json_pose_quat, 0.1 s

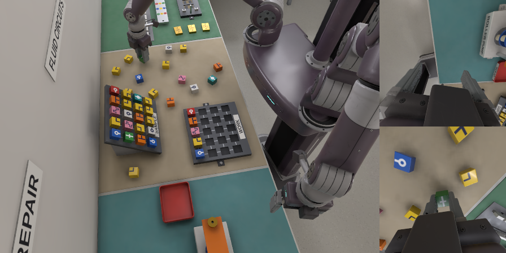R 479 -434 38, 1 0 -100, 51 -86 0, 29. L 267 399 167, -1 -1 -100, 91 -42 0, 94. Base. Camera 572 498 868, -17 -52 -84, -94 34 -2
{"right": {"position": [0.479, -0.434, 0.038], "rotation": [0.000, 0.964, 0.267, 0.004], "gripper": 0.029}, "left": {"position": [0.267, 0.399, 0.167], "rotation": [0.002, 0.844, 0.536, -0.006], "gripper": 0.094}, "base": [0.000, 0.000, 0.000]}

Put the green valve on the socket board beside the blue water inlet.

{"right": {"position": [0.475, -0.419, 0.067], "rotation": [-0.001, 0.967, 0.256, 0.003], "gripper": 0.000}, "left": {"position": [0.266, 0.399, 0.167], "rotation": [0.003, 0.844, 0.536, -0.006]}}
